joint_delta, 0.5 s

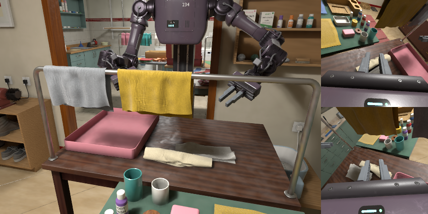R joints 12 12 0 92 -59 -26 44, 601 -88 260, 59 66 -46, 56 -75 -35, 21. L joints 22 56 -29 87 -39 13 67, 607 250 257, 60 -66 -46, -56 -75 34, 21. Torso joints 890. Base. Camera 1380 200 510, -91 -22 -35, -24 97 0

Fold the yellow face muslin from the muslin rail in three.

R583545490453540554359500 L581441461502557432366500
